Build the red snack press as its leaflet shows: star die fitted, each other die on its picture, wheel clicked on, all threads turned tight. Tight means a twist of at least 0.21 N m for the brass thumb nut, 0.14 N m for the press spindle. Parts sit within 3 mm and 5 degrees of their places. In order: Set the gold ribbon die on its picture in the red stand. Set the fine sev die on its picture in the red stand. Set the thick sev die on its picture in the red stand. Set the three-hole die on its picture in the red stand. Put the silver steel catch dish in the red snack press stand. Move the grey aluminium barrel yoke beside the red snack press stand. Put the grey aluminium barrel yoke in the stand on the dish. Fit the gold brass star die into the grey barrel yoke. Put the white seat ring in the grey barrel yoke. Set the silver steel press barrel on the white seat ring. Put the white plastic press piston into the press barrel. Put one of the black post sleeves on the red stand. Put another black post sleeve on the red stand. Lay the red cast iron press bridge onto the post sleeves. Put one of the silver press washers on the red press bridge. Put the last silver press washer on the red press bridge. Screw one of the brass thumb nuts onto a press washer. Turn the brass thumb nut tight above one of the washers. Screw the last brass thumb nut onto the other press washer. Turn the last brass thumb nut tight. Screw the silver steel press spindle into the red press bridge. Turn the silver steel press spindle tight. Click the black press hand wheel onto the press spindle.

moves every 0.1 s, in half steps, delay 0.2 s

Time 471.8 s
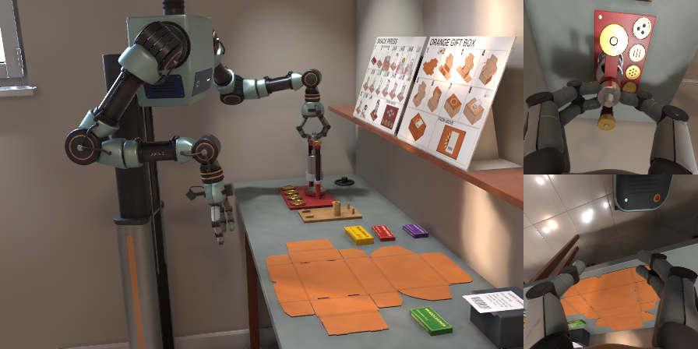C514 R468629596514599498513500599074t500454645i512545647m488545647e381567601 L547601772501600500403501477021t500519629i512480631m488481631e468551784

hold
Lt500488493i500512494m500511495
Lt500496499i500504499m500504499
Lt500501500i500499500m500499500
Lt500503500i500498500m500498500
Lt500504500i500497500m500496500
L499498498t500504500i500496500m500496500
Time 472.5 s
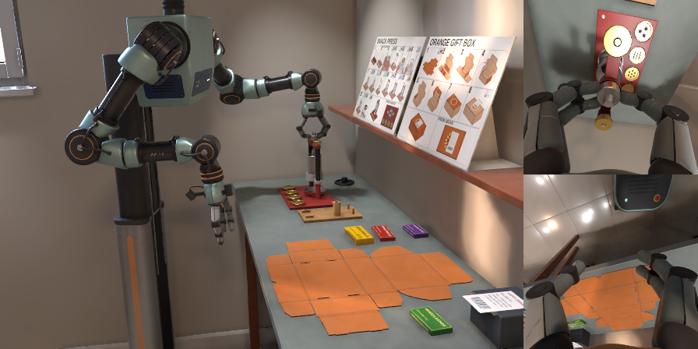C514 R468629596514599498513500599074t500454645i512545647m488545647e381567601 L547601772501600500403501477024t500520629i512479631m488480631e468551784

hold
Li500499500
Lt500501500i500500499
Lt500501500
Lt500501500m500500499
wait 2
L499498498501500502500t500495500i500505500m500505500
